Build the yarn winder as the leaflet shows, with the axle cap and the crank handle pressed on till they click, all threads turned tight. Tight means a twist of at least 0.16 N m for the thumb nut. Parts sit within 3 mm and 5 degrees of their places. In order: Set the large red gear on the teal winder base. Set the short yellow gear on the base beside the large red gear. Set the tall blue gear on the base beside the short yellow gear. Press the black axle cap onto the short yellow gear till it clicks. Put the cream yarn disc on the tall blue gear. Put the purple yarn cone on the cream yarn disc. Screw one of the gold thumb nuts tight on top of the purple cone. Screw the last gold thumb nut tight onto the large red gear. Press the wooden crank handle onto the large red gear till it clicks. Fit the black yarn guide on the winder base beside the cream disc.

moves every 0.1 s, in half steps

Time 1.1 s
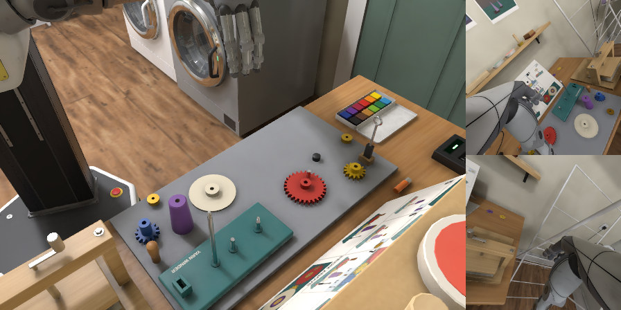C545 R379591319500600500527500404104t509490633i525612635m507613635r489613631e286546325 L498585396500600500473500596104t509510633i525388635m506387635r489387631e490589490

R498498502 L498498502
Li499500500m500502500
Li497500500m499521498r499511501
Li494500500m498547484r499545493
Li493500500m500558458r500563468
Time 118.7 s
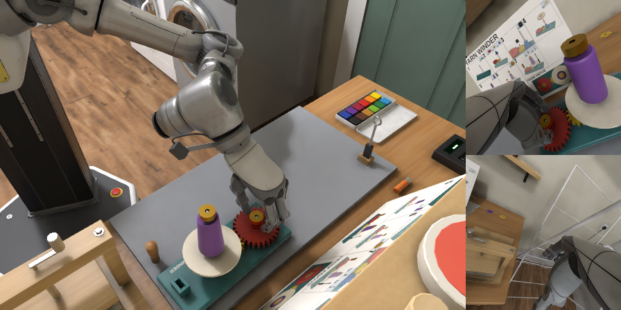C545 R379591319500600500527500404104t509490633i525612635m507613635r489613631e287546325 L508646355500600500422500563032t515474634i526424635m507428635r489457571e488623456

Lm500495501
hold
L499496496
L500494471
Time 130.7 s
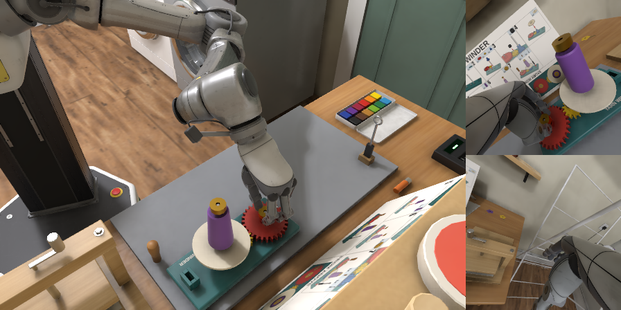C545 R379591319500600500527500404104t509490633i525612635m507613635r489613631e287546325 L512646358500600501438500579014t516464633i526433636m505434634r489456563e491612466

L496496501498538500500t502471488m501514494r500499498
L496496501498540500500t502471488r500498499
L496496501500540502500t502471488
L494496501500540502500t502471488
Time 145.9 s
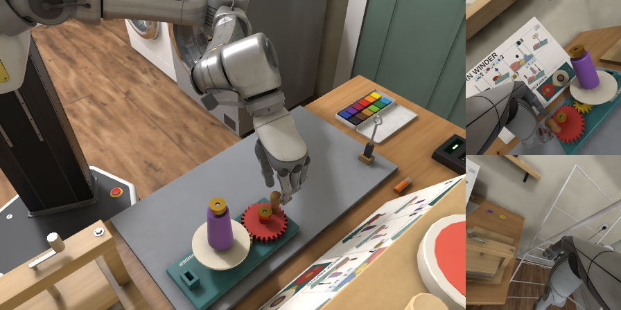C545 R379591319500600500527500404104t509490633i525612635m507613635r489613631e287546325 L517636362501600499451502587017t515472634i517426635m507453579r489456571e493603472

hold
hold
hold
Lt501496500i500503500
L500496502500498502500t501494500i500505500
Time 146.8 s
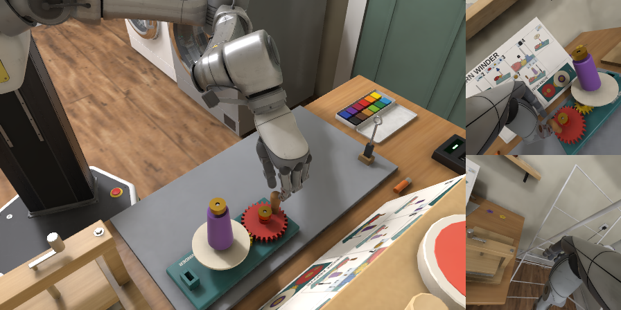C545 R379591319500600500527500404104t509490633i525612635m507613635r489613631e287546325 L518635362500600499450501587007t516465634i517432636m507453580r489456571e493603472

Lt501496500i501506500
Lt501496500i501506500
Lt501496500i501506500
Lt501496500i500506500
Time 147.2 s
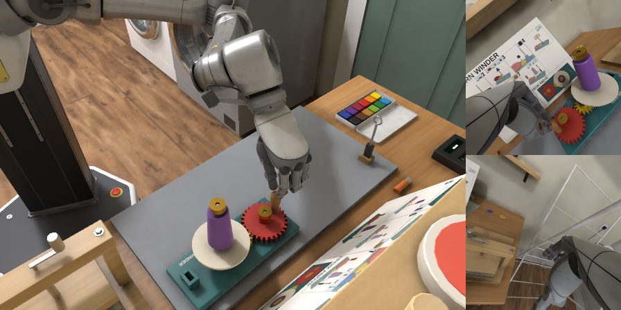C545 R379591319500600500527500404104t509490633i525612635m507613635r489613631e287546325 L518635362500600499450501587000t517460634i518440636m507453580r489456571e493603472

L498500502t501496500i500505500
L498504502t501496500
L498510502t500497499i501505498
L498512502t501486495i503516494m500500498r500500498
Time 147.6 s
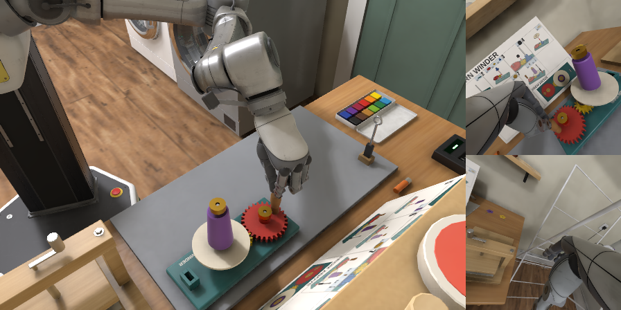C545 R379591319500600500527500404104t509490633i525612635m507613635r489613631e287546325 L518636362501600499450501587000t517457635i518443636m507453580r489456571e493604472

L498514502t503474488i505528487m500500496r500500497
L498518502t504467483i507534481r500500497
L498522502t503471486i505530484m500500497r500500497
L498522502t502477490i504525488m500500497r500500497
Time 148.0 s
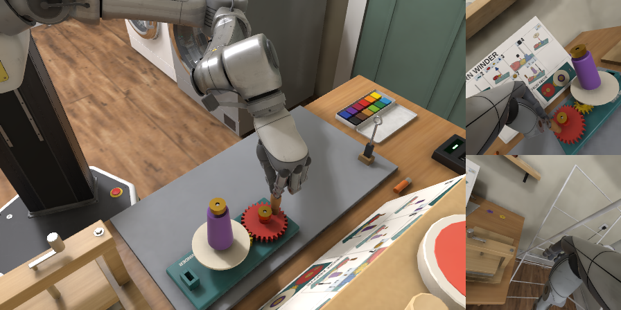C545 R378591319500600500527500404104t509490633i525612635m507613635r489613631e287546325 L518637362501600498450502587000t518456634i518446635m507453576r489456568e493604471

L498524502t502482493i503519492m500500497r500500497
Lt501488496i502513495m500500497r500499497
Lt501494498i501507497m500500499r500499499
Lt500493498m500500501r500499501
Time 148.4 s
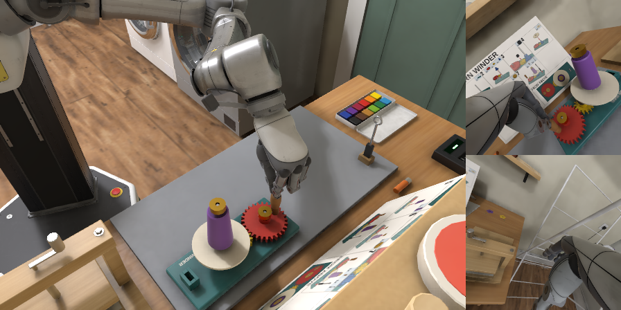C545 R379591319500600500527500404104t509490633i525612635m507613635r489613631e287546325 L518637362501600498450502587000t517457634i519446635m507453573r489455564e493604471

Lt501493498m500500502r500500502
L497520503t501492498m500500502r500501502
L497514503t501492498m500500502
L497510503t501492498r500500501
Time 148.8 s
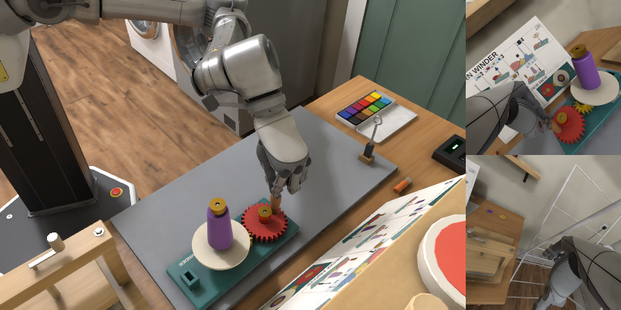C545 R379591319500600500527500404104t509490633i525612635m507613635r489613631e287546325 L518637362501600499450502587000t517458634i519447635m507453575r489456567e493604471

L497508503t501492498
L495506503t501492498
L495504503t501495499i500501500m500500501r500500501
L495504505m500500502r500501502
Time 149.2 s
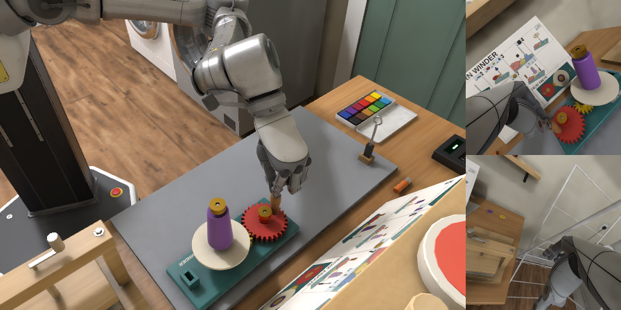C545 R379591319500600500527500404104t509490633i525612635m507613635r489613631e287546325 L518637362501600499450501587000t517458635i519447635m507453576r489456567e493604471

L495506505m500500502
Lt501487496i501511496r500500501
Lt502485495i502513495m500500499r500499499
Lt502485495i503514495m500500497r500499498
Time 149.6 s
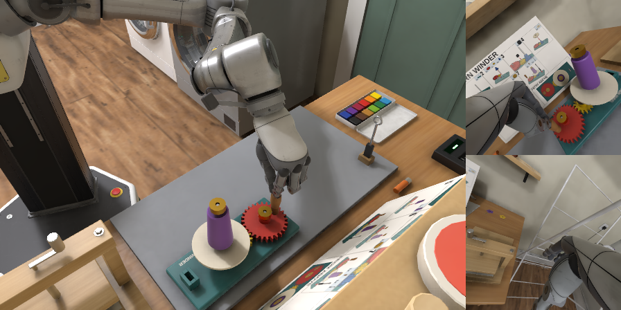C545 R379591319500600500527500404104t509490633i525612635m507613635r489613631e287546325 L517637362501600499450501587000t517456635i518445636m507453577r489456568e493604472

Lt502484494i503515494r500499497
Lt502483494i502517493m500500497
Lt501485495i500514494
L495506503t501487496r500500499
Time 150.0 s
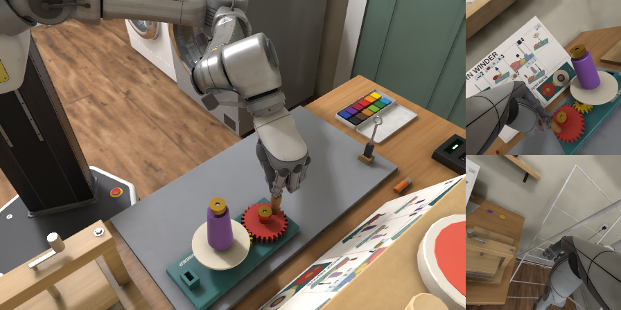C545 R379591319500600500527500404104t509490633i525612635m507613635r489613631e287546325 L517637363501600499450501587000t518455634i521445636m507453574r489455566e493604472

Lt501492497i499510496
Lt501492497m500500501r500501501
Lt501492497m500500502
Lt501492498
Lt501492498r500500501
L498498502m500500501
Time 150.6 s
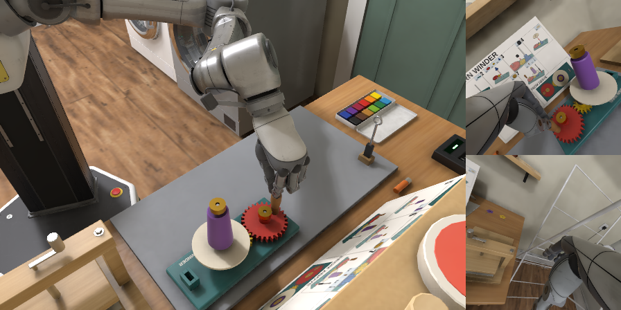C545 R379591319500600500527500404104t509490633i525612635m507613635r489613631e287546325 L517637362501600499451502587000t517456635i518445636m507453575r489456567e493604472

L499502504t501492497
L499502506t501491497i501509497
Lt501491497i501511496
L497498503t501492497i501509497
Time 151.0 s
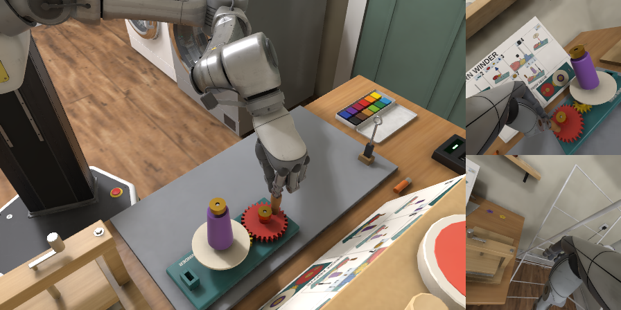C545 R379591319500600500527500404104t509490633i525612635m507613635r489613631e287546325 L517636363501600499451501587000t517456635i518444636m507453576r489456567e493604472

L499496504t501492497i502510496
L499494504t501491497i502509497
Lt501491497i502510496
Lt501491497i501508497
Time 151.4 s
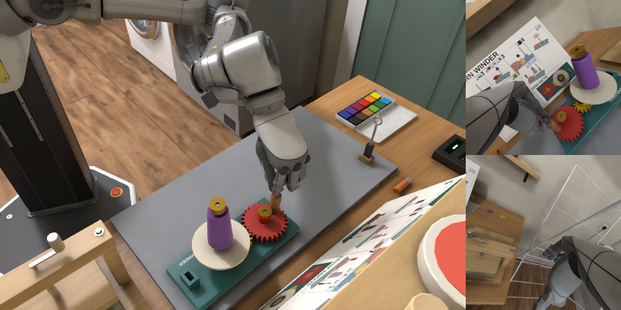C545 R379591319500600500527500404104t509490633i525612635m507613635r489613631e287546325 L517636363500600499450501587000t517456634i519445636m507453576r489456567e493603472

Lt501490497i501509497
Lt501489497i501511497m500500499
L498496500t501492497i501508497
L497494497502500500500t499502499i499498499m500500502r500500502
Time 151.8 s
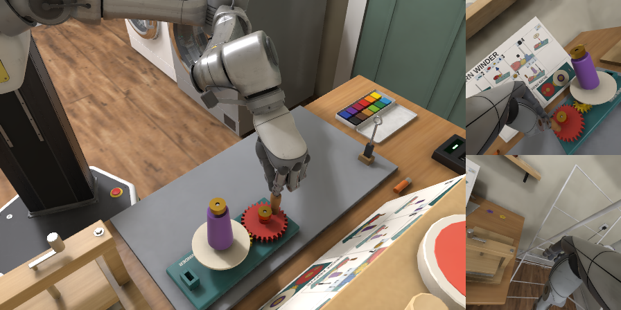C545 R379591319500600500527500404104t509490633i525612635m507613635r489613631e287546325 L517636363500600499450501587000t517456635i518444636m507453575r489456567e493603472

L497494497t498513500i498485501m500500504r500501504
Lt497517500i498483500m500500505
Li499485500m500500502
Lm500500501
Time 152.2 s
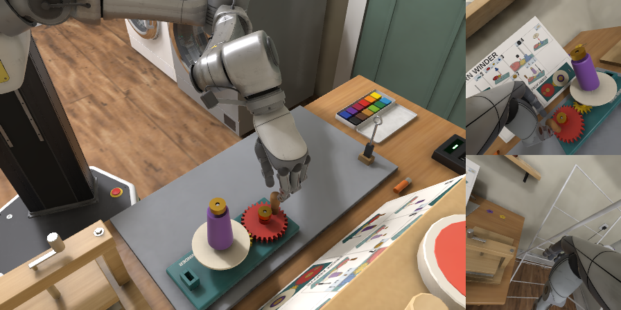C545 R379591319500600500527500404104t509490633i525612635m507613635r489613631e287546325 L517636362500600500450500587014t515471634i517429636m507453580r489457571e493603471

hold
hold
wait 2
L498504502
L498514502
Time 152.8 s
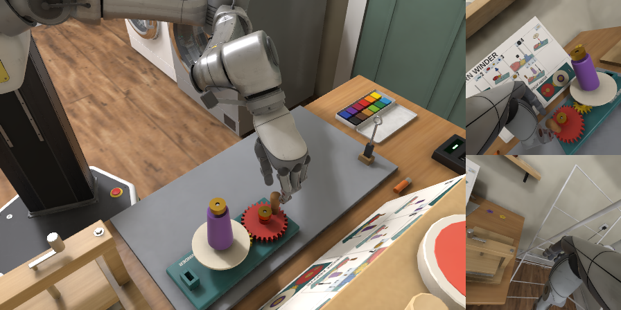C545 R379591319500600500527500404104t509490633i525612635m507613635r489613631e287546325 L517636362500600500450500587018t515473634i517426635m507453580r489457571e493603471

L498522502
L498524502
L498518502
L498508502
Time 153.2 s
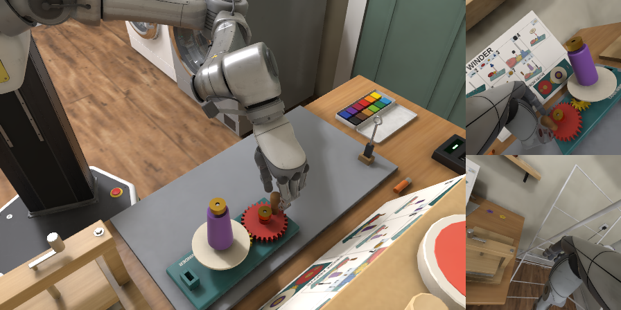C545 R379591319500600500527500404104t509490633i525612635m507613635r489613631e287546325 L517641362500600500450500587018t515473634i517426635m507453580r489457571e492606471

hold
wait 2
Lt501496500i500503500
Lt501494500i500505500
hold
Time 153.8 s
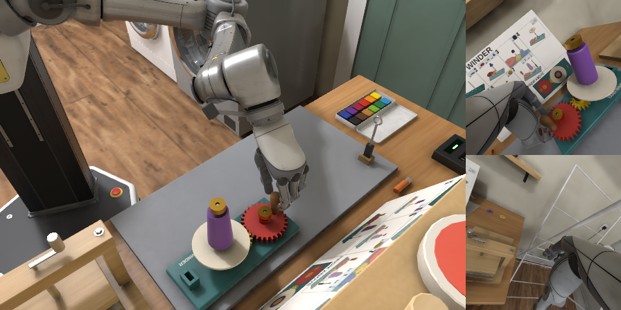C545 R379591319500600500527500404104t509490633i525612635m507613635r489613631e287546325 L517641362500600500450500587013t515470634i517428635m507453580r489457571e492606472

Lt501496500i500505500
Lt501496500i500505500
Li500505500
Lt500499500i500502500
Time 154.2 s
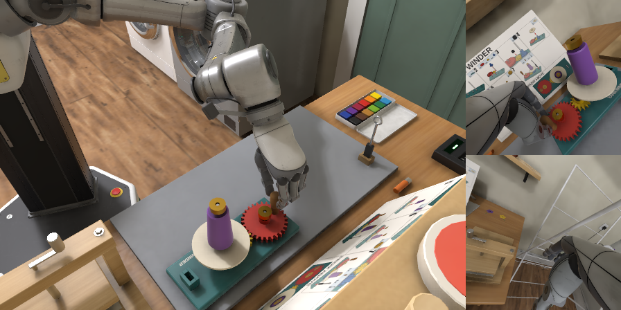C545 R379591319500600500527500404104t509490633i525612635m507613635r489613631e287546325 L517641362500600500450500587008t516466634i517432636m507453580r489457571e492606472

Lt500493498i501508498m500500499r500499499
L498496502500496500500t501487496i502513495m500500496r500500497
L497496503500492500500t502483494i503517493r500500497
L495498503500492500500t501484495m500500497r500500497
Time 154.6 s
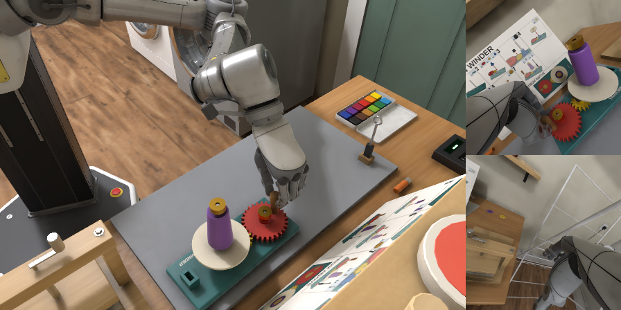C545 R379591319500600500527500404104t509490633i525612635m507613635r489613631e287546325 L517641362500600500448500585006t516465634i517434635m507453577r489457569e492606471

L495498503500492500500t501483495i502517495m500500497r500500497
Lt501483495i502517495m500500497r500500497
L498496502500498500500t501483495m500500497r500500497
Lt501483495i503517494m500500497r500499497
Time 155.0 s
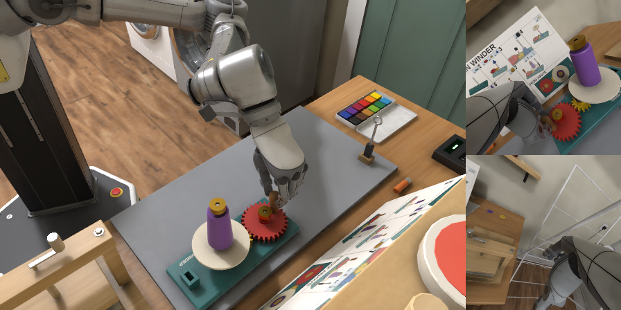C545 R379591319500600500527500404104t509490633i525612635m507613635r489613631e287546325 L517641363500600500445500583006t516465634i517434636m507453574r489457565e492607471

Lt501483495m500500497r500499497
L500496502500502500500t501483495m500500497r500499497
L500496498500514500500t501483494m500500497r500499498
L503498497500526500500t501483494m500499497
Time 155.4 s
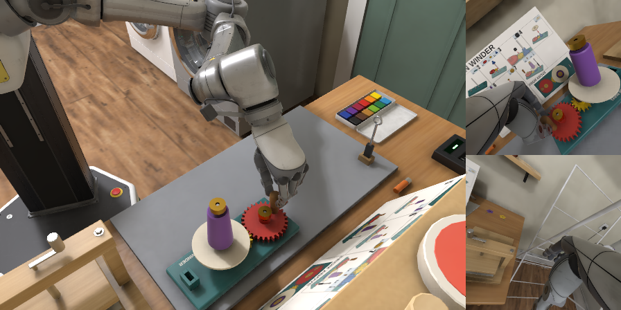C545 R379591319500600500527500404104t509490633i525612635m507613635r489613631e287546325 L517641362500600500448500586006t516465634i517434636m507452570r489455561e492606471

L500496498498520500500t501483494r500498499
L500496502t501483495
Lt501483495
Lt501483495
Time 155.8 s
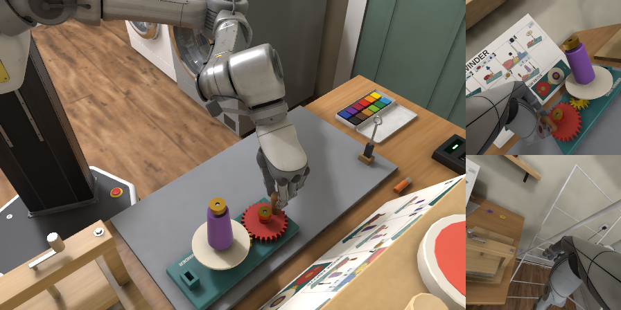C545 R379591319500600500527500404104t509490633i525612635m507613635r489613631e287546325 L517641362500600499456500590006t516465634i517434636m507452568r489453560e492605472

Lt501487496i502513496
Lt500496499i500504499
Lt500501500i500499500
hold
Lt500501500
Li500499500
Lt500503500i500497500
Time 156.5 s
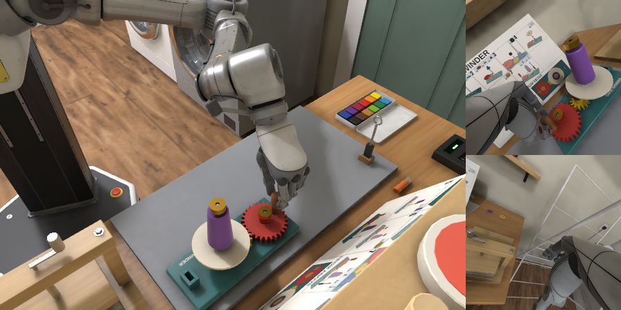C545 R379591319500600500527500404104t509490633i525612635m507613635r489613631e287546325 L517641362500600499456500590010t516467634i517432636m507452568r489453560e492605472

Lt499507499i499493499m500501503r500501503
Lt498509500i499491500m500503505r500501506
Lt499506500m500501508r500501506
Li500497500m500500507r500501506
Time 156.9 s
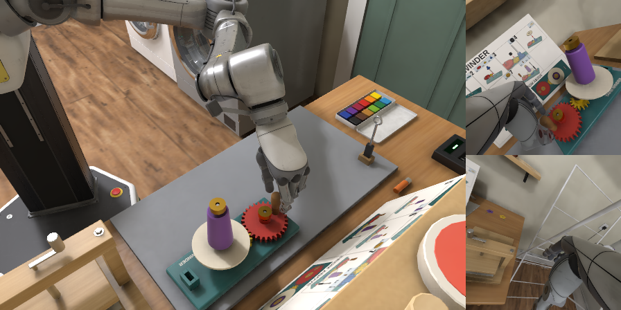C545 R379591319500600500527500404104t509490633i525612635m507613635r489613631e287546325 L517641362500600499456500590021t514475634i516423636m507454573r489454566e492605472

Lm500499506r500502505
Lm500500502r500502504
Lm500500502
L498494502m500500502
L498476502
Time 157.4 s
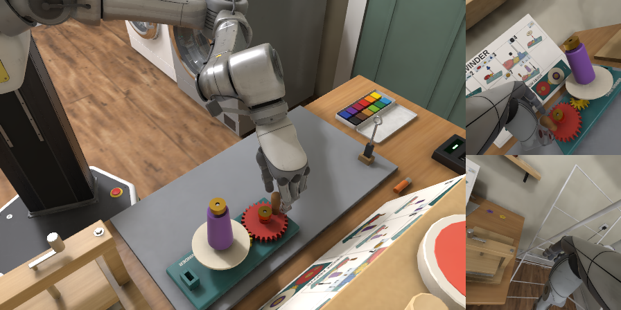C545 R379591319500600500527500404104t509490633i525612635m507613635r489613631e287546325 L517641362500600499456500590022t514476634i516423635m507453579r489457571e493605472

L501456504
L522444519502496500500
L549444538502492500500
L569452550500490500500
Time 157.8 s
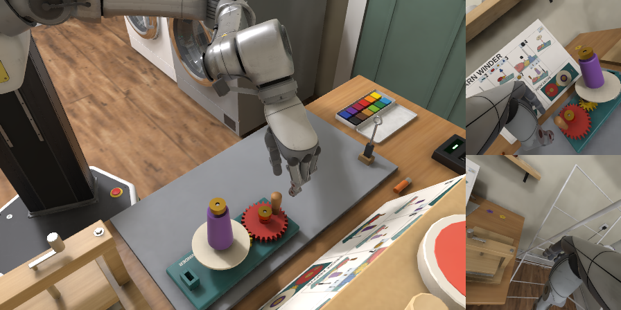C545 R379591319500600500527500404104t509490633i525612635m507613635r489613631e287546325 L523631366499600500453500588022t514476634i516423635m507453580r489457571e494599474

L575462558500490500500
L578470561500492498500
L581474559500492498500
L581476559502490498500
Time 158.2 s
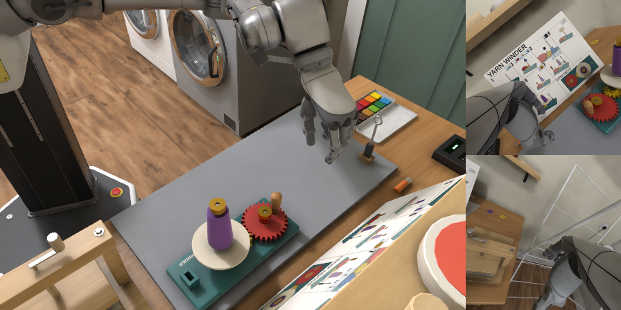C545 R379591319500600500527500404104t509490633i525612635m507613635r489613631e287546325 L540624378499600499448500585022t514476634i516423635m507453580r489457571e493595479

L580476561502490498500
L580480561500492498500
L580484561500492498500
L580488561500490498500
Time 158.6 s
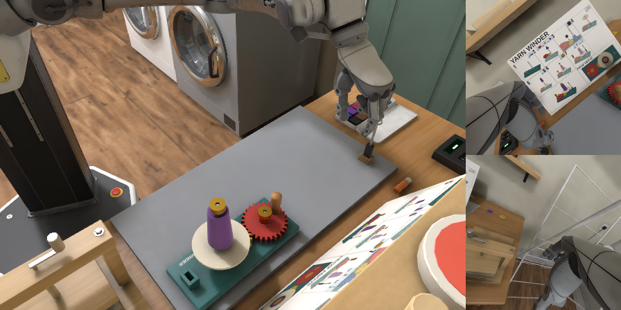C545 R379591319500600500527500404104t509490633i525612635m507613635r489613631e286546325 L556621390499600499443500582022t514476634i516423635m507453580r489457571e493593481

L577492558502490498500
L559504546502492498500
L538512531500492498500
L517510516
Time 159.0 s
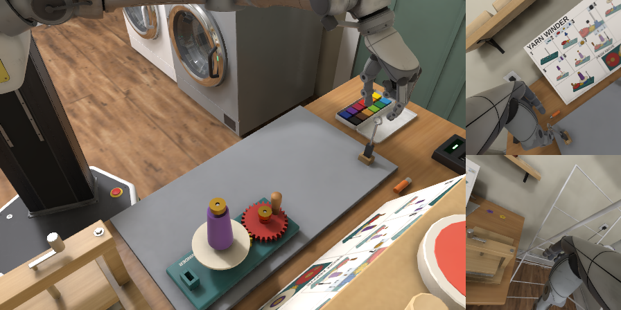C545 R379591319500600500527500404104t509490633i525612635m507613635r489613631e286546325 L571622401499600500437500578022t514476634i516423635m507453580r489457571e493591479

hold
hold
hold
hold
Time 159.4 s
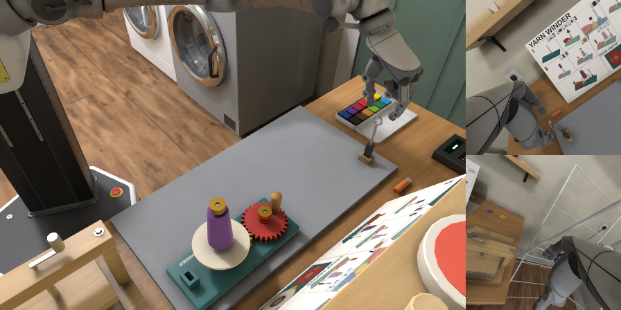C545 R379591319500600500527500404104t509490633i525612635m507613635r489613631e286546325 L572622402500600500437500578022t514476634i516423635m507453580r489457571e493592479

L498510502
L498526502
L498550502
L495568503500498498500
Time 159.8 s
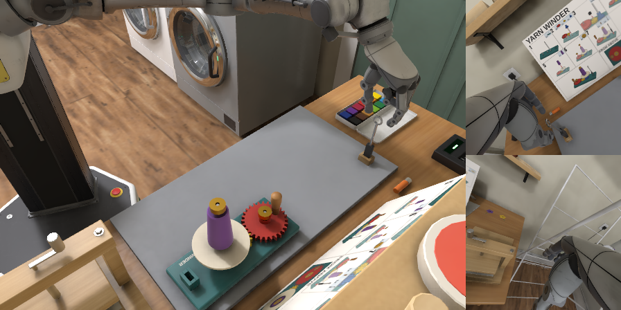C545 R379591319500600500527500404104t509490633i525612635m507613635r489613631e286546325 L572628402500600500437500578022t514476634i516423635m507453580r489457571e493595480

L497578503
L498580502500500500500
L496566501
L496546501e497518497
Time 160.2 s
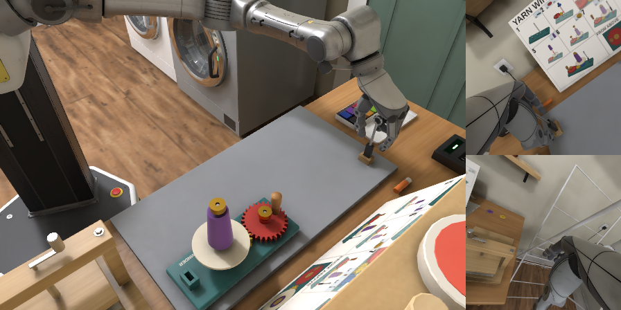C545 R379591319500600500527500404104t509490633i525612635m507613635r489613631e286546325 L572644402500600500436500577022t514476634i516423635m507453580r489457571e491604480

L498522502e498506498
Le499504496
L498496502
hold
